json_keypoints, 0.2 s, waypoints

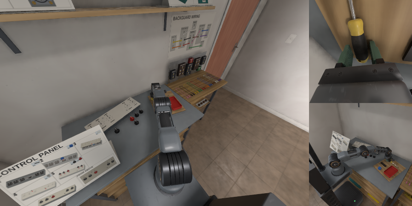R 674 -312 30, 25 -12 -96, -94 18 -27, 46. Base. Camera 8 122 751, 59 -39 -71, -54 -84 0
{"arm": {"points": [644.2, -297.1, 144.9, 705.5, -318.1, 38.7, 643.2, -306.0, 20.8]}, "base": [0.0, 0.0, 0.000]}

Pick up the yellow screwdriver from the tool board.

{"arm": {"points": [644.0, -296.9, 142.8, 686.6, -314.4, 31.2, 662.1, -309.6, 24.1]}}
